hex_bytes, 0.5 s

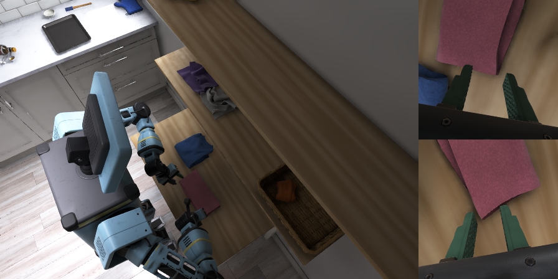R -60 1381 355, 28 89 37, 84 -41 35, 32. L -188 1379 548, 44 89 6, -75 41 -52, 41. Base. Camera 2236, -1 87 50, 100 1 0

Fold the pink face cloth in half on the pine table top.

8568D372C875765BF8AF96B16C46286A286F6EC760800800800
